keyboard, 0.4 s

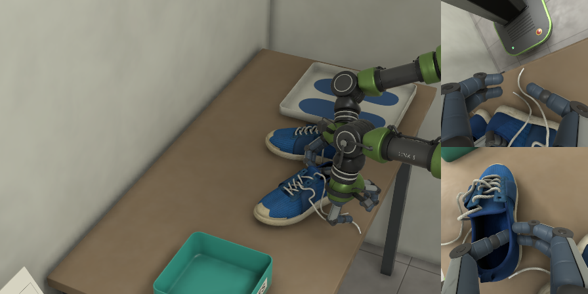R 224 1158 1476, -58 74 -33, -50 0 87, 0, tips 0 -10 129, 12 5 129, -12 9 131. L 315 1153 1310, 39 90 21, -78 44 -44, 34, tips 0 27 130, 12 -24 130, -12 -25 131. Base. Camera 1213, -1 59 81, 100 1 0

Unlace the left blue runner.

L> d1 r7 w2
